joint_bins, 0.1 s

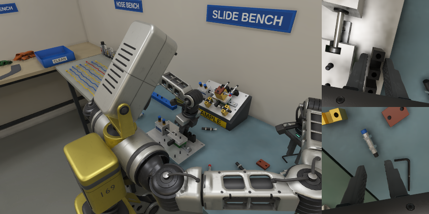R joints 102 51 -93 73 -85 98 -132, 521 -351 86, -1 0 -100, 44 90 0, 30. L joints 109 15 -104 106 -76 91 -3, 364 56 42, 0 26 -97, 100 1 0, 25. Torso joints 323. Base. Camera -136 -461 659, 49 67 -55, 78 -62 -6

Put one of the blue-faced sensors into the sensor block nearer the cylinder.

126 129 128 129 127 126 119 69 130 128 130 127 131 130 127 59 128 128 128 128
